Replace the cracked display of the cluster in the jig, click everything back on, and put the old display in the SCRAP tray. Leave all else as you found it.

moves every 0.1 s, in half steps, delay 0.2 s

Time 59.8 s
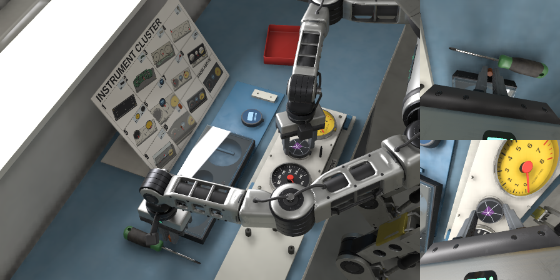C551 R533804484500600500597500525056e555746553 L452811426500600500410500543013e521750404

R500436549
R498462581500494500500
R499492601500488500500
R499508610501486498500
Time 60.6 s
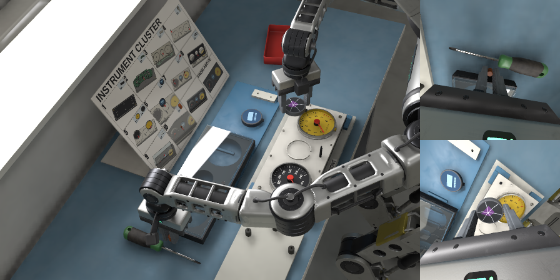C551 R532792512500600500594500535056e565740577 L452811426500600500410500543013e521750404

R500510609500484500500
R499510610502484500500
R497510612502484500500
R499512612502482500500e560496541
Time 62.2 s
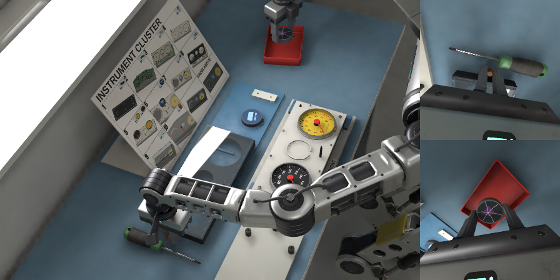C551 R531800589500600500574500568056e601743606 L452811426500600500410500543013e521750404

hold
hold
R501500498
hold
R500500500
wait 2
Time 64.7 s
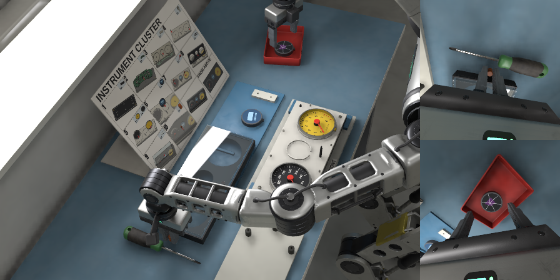C551 R530799586500600500574500567076e600742605 L452811426500600500410500543013e521750404

R456506400500508500500
R456510400498508500500
R456510400498508500500
R456512398500508500500
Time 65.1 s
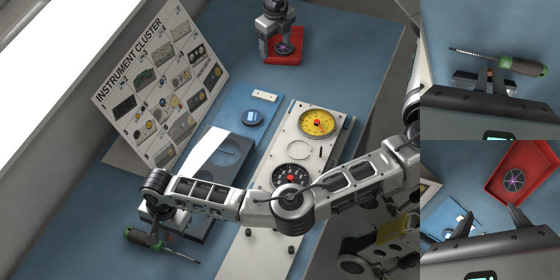C551 R522796566500600501577500563076e587741599 L452811426500600500410500543013e521750404

R456512398500508500500
R458512399500508500500
R459510403500510502500
R461508411500510502500
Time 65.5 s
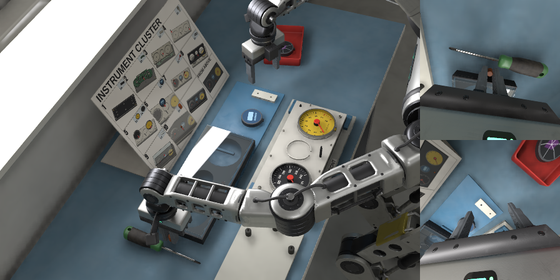C551 R513798544501600500581499558076e572743586 L452811426500600500410500543013e521750404

R466506422499508502500
R475506442498508500500
R483504463500508500500
R491502480
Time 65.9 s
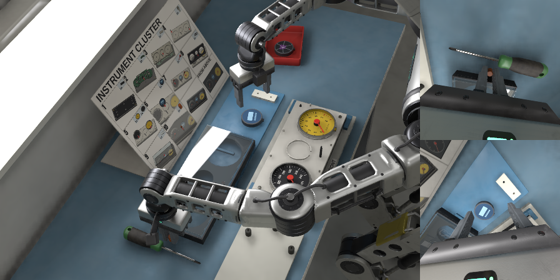C551 R505800525500600500585500552076e561744570 L452811426500600500410500543013e521750404

hold
R500500498
hold
hold
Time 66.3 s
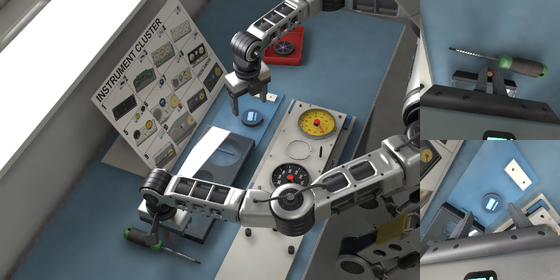C551 R503801519500600500587499549076e558744565 L452811426500600500410500543013e521750404

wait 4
R500500502
hold
hold
hold
R502514500
R506530500
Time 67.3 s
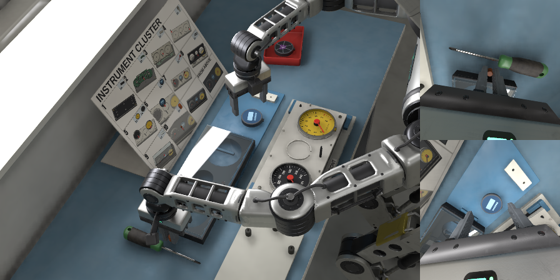C551 R503801519500600500587500549076e558744565 L452811426500600500410500543013e521750404

R506540500
R506542500
R504536499
R502528500
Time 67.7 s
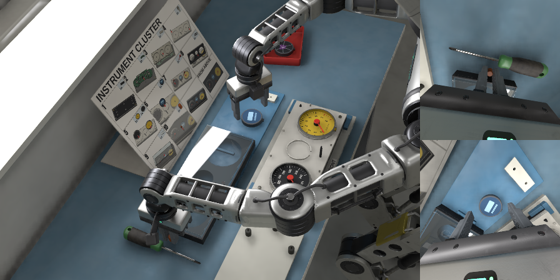C551 R504806519500600500587500550076e559747565 L452811426500600500410500543013e521750404

R500514500
hold
hold
R500500500500500500464
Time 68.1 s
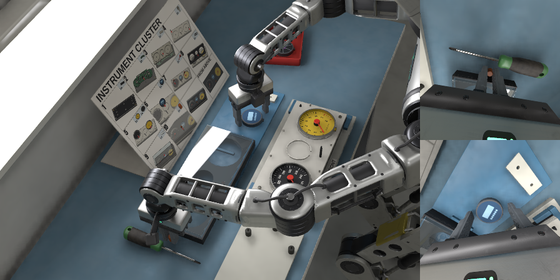C551 R504812519500600500587500549076e559750565 L452811426500600500410500543013e521750404

hold
hold
hold
hold
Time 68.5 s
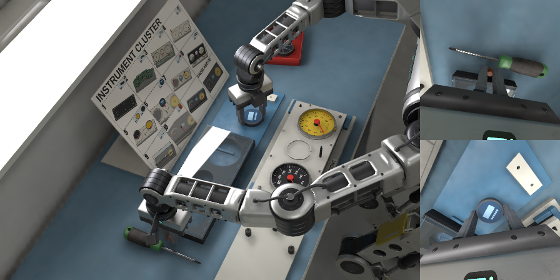C551 R504812519500600500587500549056e559750565 L452811426500600500410500543013e521750404

hold
R500478500
R500454500
R504428493500506500500
R514416482500510500500
R536432456500512500500
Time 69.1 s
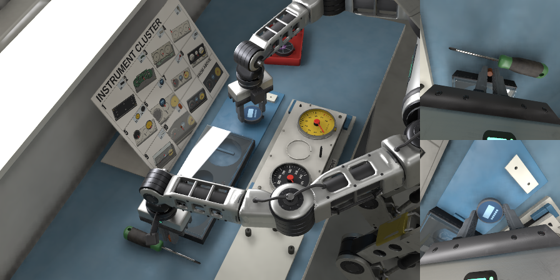C551 R504807519500600500587500549056e559748566 L452811426500600500410500543013e521750404

R555458433500514500500
R566482418500514500500
R567494415500514500500e487492474
R569500415500512498500e485496467
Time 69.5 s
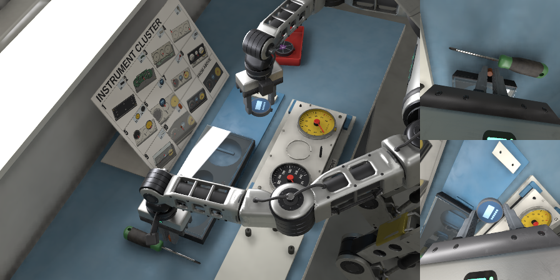C551 R512794511500600500591500541056e558741565 L452811426500600500410500543013e521750404

R568502417500512498500e486500460
R558516428500514500500e486504462
R546528443498514500500e490510467
R527534467498510500500e495518479
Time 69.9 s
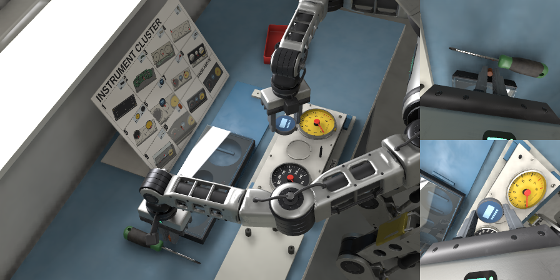C551 R526793493500600501595500533056e556740558 L452811426500600500410500543013e521750404

R511532487
R501522498500502500500
R500510500
R500502500
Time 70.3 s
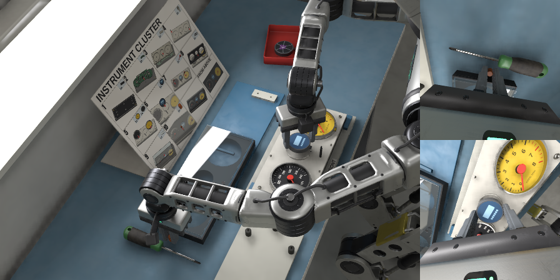C551 R533799485499600500597500525056e554743553 L452811426500600500410500543013e521750404

hold
hold
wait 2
R500508498
R500514498
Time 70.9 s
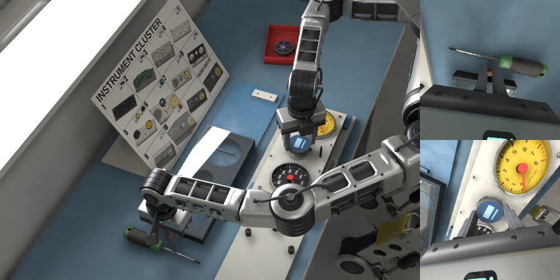C551 R533801484500600500597500525056e555744553 L452811426500600500410500543013e521750404

R500516498
R500512500
R500508500
R500508500
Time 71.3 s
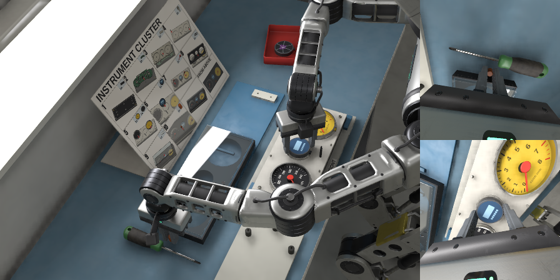C551 R533803484500600500597500525056e554745553 L452811426500600500410500543013e521750404

hold
hold
hold
R500504500500500500520
hold
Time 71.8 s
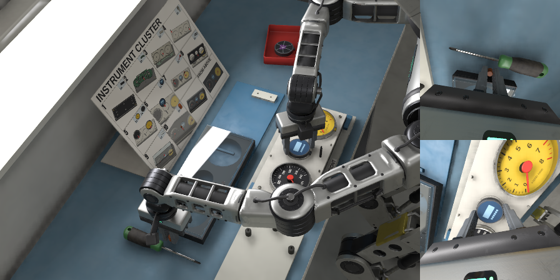C551 R533804484500600500597500525056e554745553 L452811426500600500410500543013e521750404

hold
hold
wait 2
R500482500
R497462503
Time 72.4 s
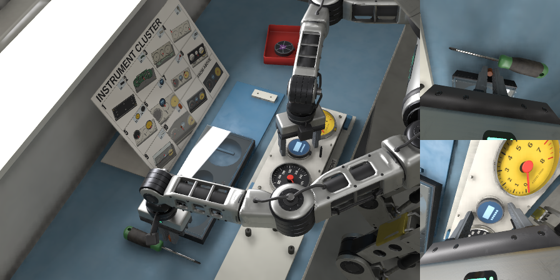C551 R533805484500600500597500525076e554746553 L452811426500600500410500543013e521750404

R480448511500508500500
R460448522500516500500
R441470535500526500500
R425498546500530500500
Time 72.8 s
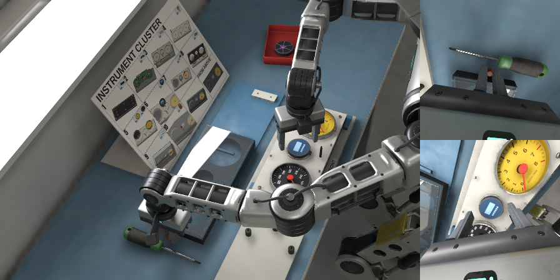C551 R531798485500600500597500523076e554742553 L452811426500600500410500543013e521750404

R418512549500532500500
R416516550500534500500
R417516548500534500500
R421516547500532500500
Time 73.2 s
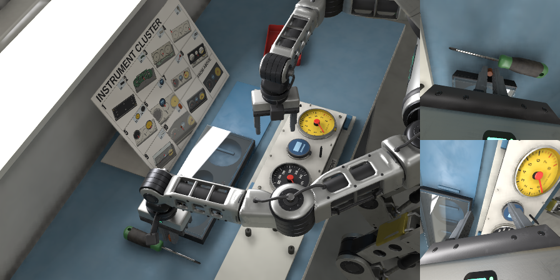C551 R516795494500600500600500502076e555741555 L452811426500600500410500543013e521750404

R430514540500532502500
R439512536500534502500
R455510526500534502500
R467508518500530502500
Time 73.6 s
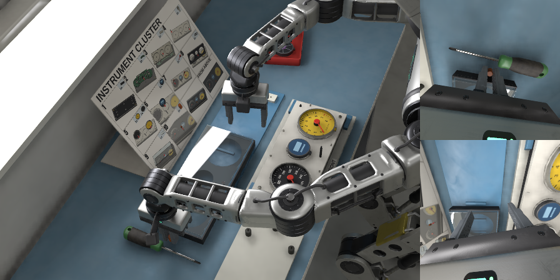C551 R499799504501600500597499477076e554742550 L452811426500600500410500543013e521750404

R482504509500518502500
hold
R500500500
hold
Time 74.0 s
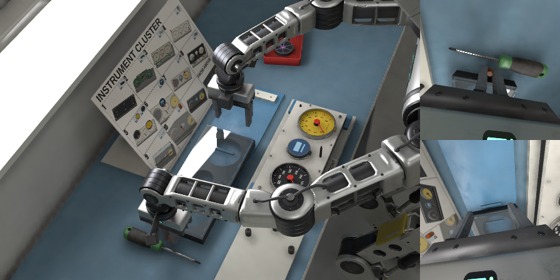C551 R492800508500600500590500457076e553743546 L452811426500600500410500543013e521750404

hold
hold
R500512500
R500526500
